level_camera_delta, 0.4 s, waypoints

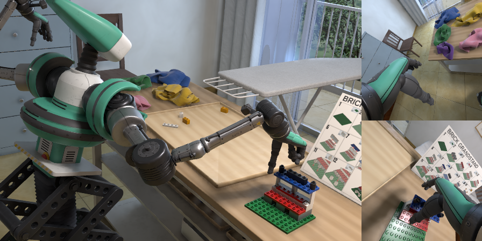R 337 601 1129, 4 100 1, 79 -4 62, 96, tips 16 -9 124, 21 103 125, 6 100 126, -10 40 66, -21 39 59. L -570 430 1816, -2 100 -1, -35 -2 -94, 96, tips 15 12 123, 21 -106 124, 4 -106 125, -13 -107 122, -28 -104 102. Base. Camera 719, 2 39 92, 100 -5 0

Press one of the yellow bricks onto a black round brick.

R495496505500499500494t498506500i503494500m500496499r500500500l501500500 L500500500 B500500500
